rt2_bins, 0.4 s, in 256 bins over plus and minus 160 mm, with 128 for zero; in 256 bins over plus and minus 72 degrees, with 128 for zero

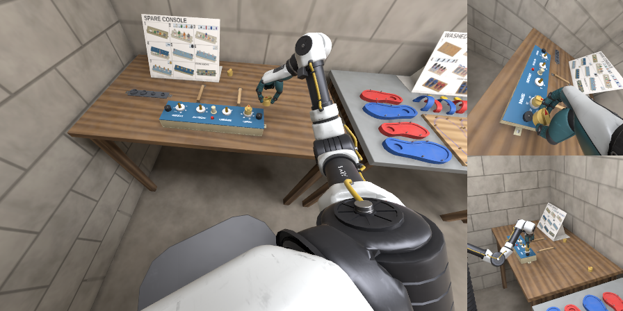R 528 -405 153, -1 0 -100, 70 72 -1, 25, tips 15 27 124, 24 67 125, 6 67 125, -10 43 56, -22 42 51. Base. Head -25 52. Camera 98 -37 554, 49 -26 -83, -42 -91 3

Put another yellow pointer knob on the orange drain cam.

0 144 153 128 128 127 85 228 128 128 128 128 128 128 128 128 128 128 128 128 128 128 128 128 128 128 128 128
